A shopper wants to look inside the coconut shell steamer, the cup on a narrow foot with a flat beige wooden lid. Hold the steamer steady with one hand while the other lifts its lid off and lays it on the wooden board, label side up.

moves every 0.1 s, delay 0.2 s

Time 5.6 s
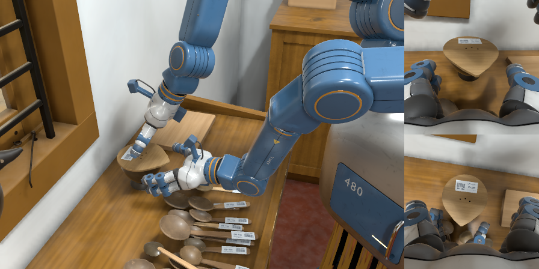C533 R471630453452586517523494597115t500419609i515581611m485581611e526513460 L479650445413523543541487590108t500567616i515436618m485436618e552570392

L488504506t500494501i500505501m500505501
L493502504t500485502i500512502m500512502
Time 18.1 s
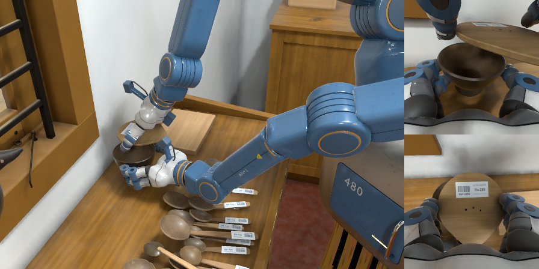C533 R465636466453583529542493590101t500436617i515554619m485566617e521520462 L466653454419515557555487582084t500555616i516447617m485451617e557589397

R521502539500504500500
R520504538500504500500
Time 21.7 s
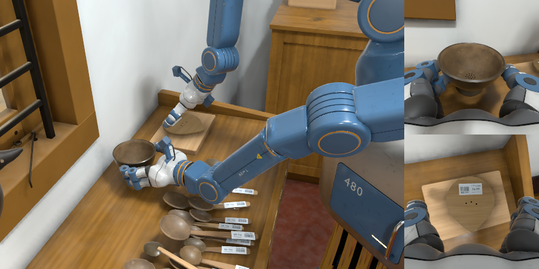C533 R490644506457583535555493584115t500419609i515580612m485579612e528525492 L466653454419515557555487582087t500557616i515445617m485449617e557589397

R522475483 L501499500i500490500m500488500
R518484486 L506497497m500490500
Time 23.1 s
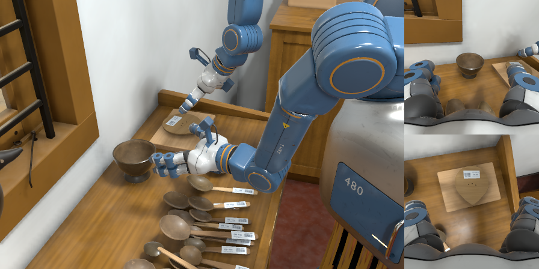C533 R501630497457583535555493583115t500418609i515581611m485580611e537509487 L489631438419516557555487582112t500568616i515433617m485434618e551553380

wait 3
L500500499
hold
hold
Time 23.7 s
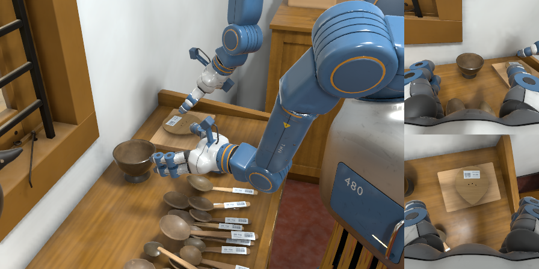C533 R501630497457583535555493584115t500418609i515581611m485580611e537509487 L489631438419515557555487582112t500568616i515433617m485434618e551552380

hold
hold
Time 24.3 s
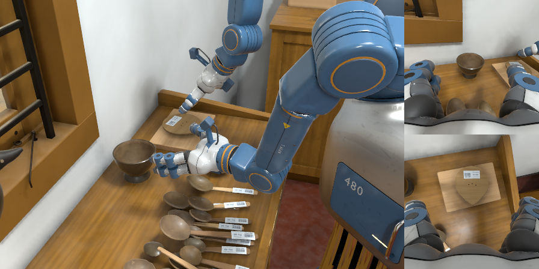C533 R501630497457583535555493584115t500418609i515581611m485580611e537509487 L489631438419515557555487582112t500568616i515433617m485434618e551552379

hold
hold
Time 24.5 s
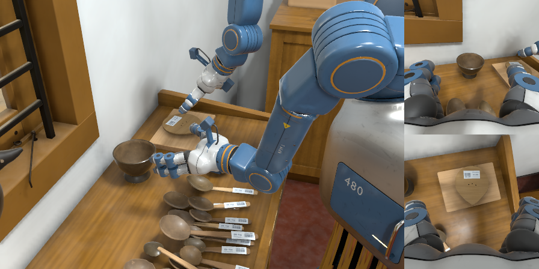C533 R501630497457583535555493584115t500418609i515581611m485580611e537509487 L489631438419515557555487582112t500568616i515433617m485434618e551552379

done
